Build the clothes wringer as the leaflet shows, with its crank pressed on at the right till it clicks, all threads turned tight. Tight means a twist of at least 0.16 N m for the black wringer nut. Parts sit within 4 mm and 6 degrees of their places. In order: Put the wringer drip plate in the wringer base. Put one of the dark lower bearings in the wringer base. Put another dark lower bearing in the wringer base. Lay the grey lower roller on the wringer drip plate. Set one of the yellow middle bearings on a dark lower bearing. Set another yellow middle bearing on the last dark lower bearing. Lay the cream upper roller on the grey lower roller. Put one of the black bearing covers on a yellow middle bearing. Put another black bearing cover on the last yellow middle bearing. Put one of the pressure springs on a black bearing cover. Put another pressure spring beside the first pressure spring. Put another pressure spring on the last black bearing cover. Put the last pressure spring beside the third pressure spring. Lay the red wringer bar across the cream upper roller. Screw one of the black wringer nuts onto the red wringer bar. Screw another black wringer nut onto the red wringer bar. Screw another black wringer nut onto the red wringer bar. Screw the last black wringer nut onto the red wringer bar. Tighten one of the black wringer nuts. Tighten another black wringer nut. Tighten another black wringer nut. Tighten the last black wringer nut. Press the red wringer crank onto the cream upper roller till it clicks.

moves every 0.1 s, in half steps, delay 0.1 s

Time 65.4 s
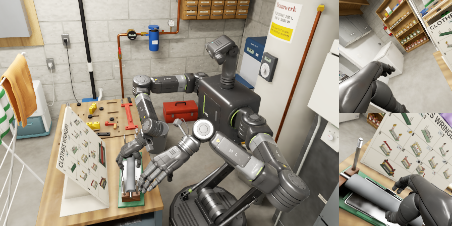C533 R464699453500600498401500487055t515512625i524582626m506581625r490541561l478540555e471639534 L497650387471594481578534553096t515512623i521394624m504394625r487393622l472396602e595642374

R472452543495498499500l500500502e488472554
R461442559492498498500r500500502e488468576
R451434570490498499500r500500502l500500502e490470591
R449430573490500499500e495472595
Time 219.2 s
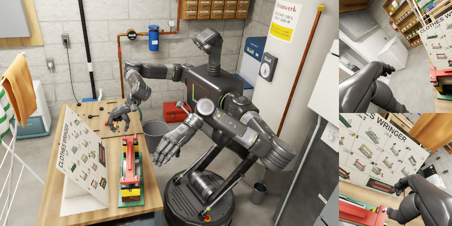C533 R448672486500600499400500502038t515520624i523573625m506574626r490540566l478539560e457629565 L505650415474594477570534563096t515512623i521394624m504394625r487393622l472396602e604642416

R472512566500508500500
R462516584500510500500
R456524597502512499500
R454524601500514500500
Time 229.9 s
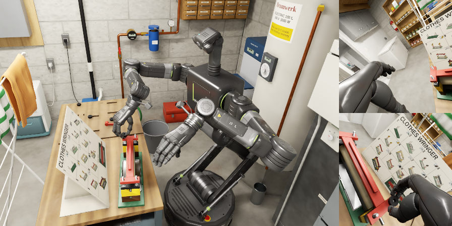C533 R454678485500600500421500439024t515526624i524564625m506565625r490543556l478542551e453632579 L505650415474594477570534563096t515512623i521394624m504394625r487393622l472396602e604642417

R491456515500502500500t500495500i500508500m500507500r500497504l500498505
R482472528500504500500t500497500r500500505
R470492544500506500500r500499503e497496525
R459506556500508500500m501501500r500500502l501500502e495502538
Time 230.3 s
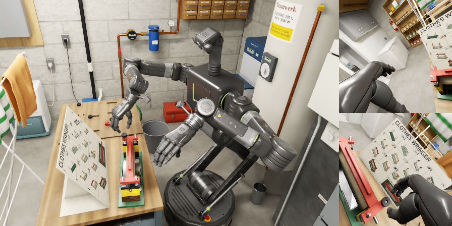C533 R451670488500600500420500440038t515520624i524573625m506573625r490541561l478539556e453629584 L505650415474594477570534563096t515512623i521394624m504394625r487393622l472396602e604642417

R447516570500510500500r500500502l501500502e494514551
R440520581500512500500r500500502e495518561
R431522591500514500500r500500502l500500502e499518571
R431520594500514500500r500500502l500500502
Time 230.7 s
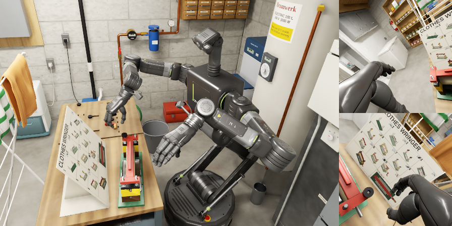C533 R441673500500600500416500445039t515520624i524574625m507573625r490541563l479539557e452631595 L505650415474594477570534563096t515512623i521394624m504394625r487393622l472396602e604642416

R429522595500514500500r500500502
R430522592500514500500
R430520592500514500500r500499501
R428520593500514500500r500499501e513512553
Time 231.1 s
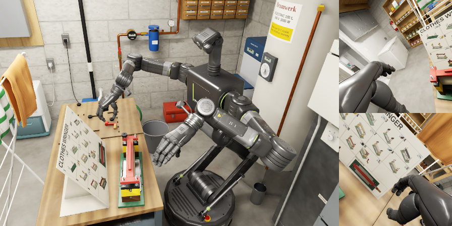C533 R427678519500600500411500454039t515520624i524574625m507573625r490541565l478539559e453635612 L505650415474594477570534563096t515512623i521394624m504394625r487393622l472396602e604642417

R431520594500514500500e515508547
R429520595500514500500e515510544
R430522592500514500500e515516540
R430524592501514502500e513512529
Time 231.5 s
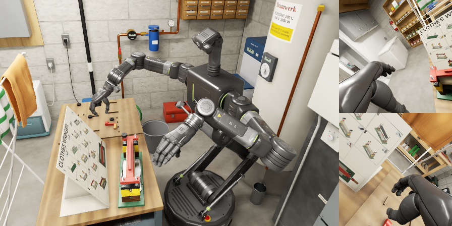C533 R412682538501600500407501463039t515520624i524574625m507573625r490540566l478539559e457638625 L505650415474594477570534563096t515512623i521394624m504394625r487393622l472396602e604642417

R430522592501514502500
R428520593499514503500
R431522591498512501500
R431520591500514500500
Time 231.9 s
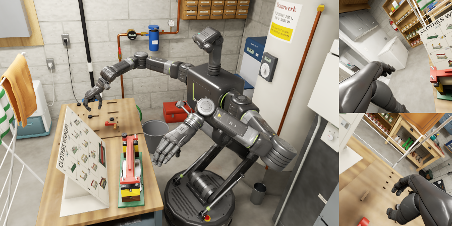C533 R397687556500600500404500473039t515520624i524574625m507573625r490540566l478539559e461640633 L505650415474594477570535563096t515512623i521394624m504394625r487393622l472396602e604641417

R429520595500514500500
R431522594500514500500
R430522592499514503500e497502495
R430522592501514502500
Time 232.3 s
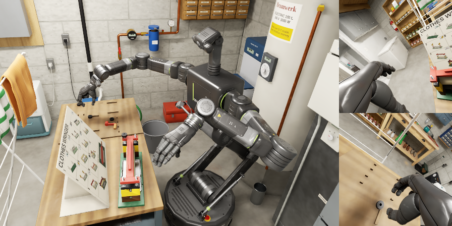C533 R382691575501600500402501482039t515520624i524574625m507573625r490540566l478539559e463643636 L505650415474594477570534563096t515512623i521394624m504394625r487393622l472396602e604641417

R430520592501514502500
R430520592500514500500
R434522587500512500500
R438518580499512503500
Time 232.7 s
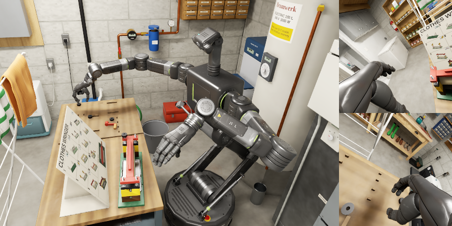C533 R365696596501600500400501493039t515520624i524574625m507573625r490540566l478539559e461645632 L505650415474594477570534563096t515512623i521394624m504394625r487393622l472396602e604642417

R451516565499510503500
R464512548501508502500
R480506529
hold
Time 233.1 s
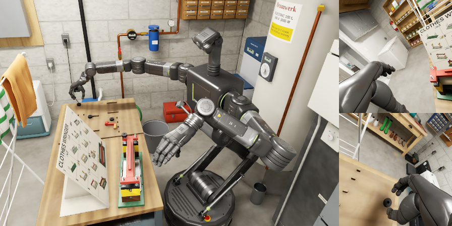C533 R356699607500600500400500499039t515520624i524574625m507573625r490540566l478539559e458647626 L505650415474594477570534563096t515512623i521394624m504394625r487393622l472396602e604642417

hold
hold
hold
hold
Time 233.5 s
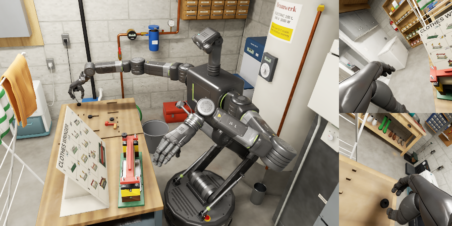C533 R355699608500600500400500499039t515520624i524574625m507573625r490540566l478539559e457647625 L505650415474594477570534563096t515512623i521394624m504394625r487393622l472396602e604642417

hold
R503502501
hold
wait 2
R502518503
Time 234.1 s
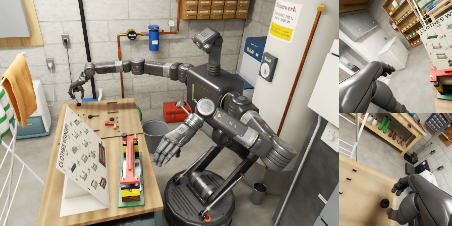C533 R355699608500600501400500499039t515520624i524574625m507573625r490540566l478539559e457647625 L505650415474594477570534563096t515512623i521394624m504394625r487393622l472396602e604642417

R501536502
R501548502
R501544502t500502500i500497500m500497500
R502540503t500504500i500495500m500495500
